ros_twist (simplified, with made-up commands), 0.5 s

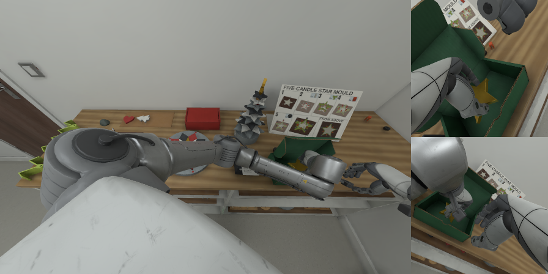R 578 -281 205, 12 8 -99, 84 53 14, 29, tips 15 28 134, 24 74 136, 6 74 135, -12 74 131. L 632 -165 84, 5 1 -100, -99 -8 -5, 29, tips 13 -18 134, 15 -79 135, 7 -48 68, -11 -47 60. Base. Head 36 51. Camera 119 41 695, 50 37 -78, 59 -81 0

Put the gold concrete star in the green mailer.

right_twist: {linear: {x: -0.001, y: 0.000, z: 0.000}, angular: {x: 0.00, y: 0.00, z: 0.00}}
right_gripper: {position: 0.030}
right_thumb: {thumb_x: 0.000, thumb_y: 0.000, thumb_z: 0.000}
right_index: {index_x: 0.000, index_y: 0.000, index_z: 0.000}
right_middle: {middle_x: 0.000, middle_y: 0.000, middle_z: 0.000}
right_ring: {ring_x: 0.000, ring_y: 0.000, ring_z: 0.000}
left_twist: {linear: {x: 0.012, y: 0.005, z: -0.117}, angular: {x: -0.01, y: 0.08, z: -0.01}}
left_gripper: {position: 0.014}
left_thumb: {thumb_x: -0.002, thumb_y: 0.000, thumb_z: 0.000}
left_index: {index_x: 0.000, index_y: 0.000, index_z: 0.000}
left_middle: {middle_x: 0.000, middle_y: 0.000, middle_z: 0.000}
left_ring: {ring_x: 0.000, ring_y: 0.000, ring_z: 0.000}
cmd_vel: {linear: {x: 0.000, y: 0.000}, angular: {z: 0.000}}
head: {pan: 0.00, tilt: 0.00}
